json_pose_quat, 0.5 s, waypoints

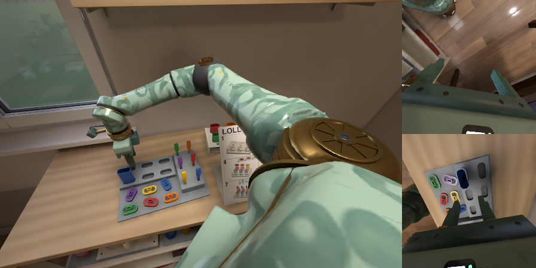R 526 -223 947, 0 0 -100, 80 -60 0, 42. L 323 430 798, 0 0 -100, 0 100 0, 110. Base. Head -54 43. Camera 103 -67 1416, 43 -60 -68, -81 -58 0
{"right": {"position": [0.526, -0.223, 0.947], "rotation": [0.000, -0.895, -0.446, -0.002], "gripper": 0.042}, "left": {"position": [0.323, 0.430, 0.798], "rotation": [0.001, 0.000, -1.000, 0.000], "gripper": 0.110}, "base": [0.000, 0.000, 0.000], "head": [-0.946, 0.746]}

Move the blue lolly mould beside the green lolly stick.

{"right": {"position": [0.548, -0.185, 0.925], "rotation": [0.000, -0.895, -0.446, -0.006]}, "left": {"position": [0.323, 0.430, 0.799], "rotation": [0.000, 0.000, -1.000, 0.000]}, "head": [-0.945, 0.746]}
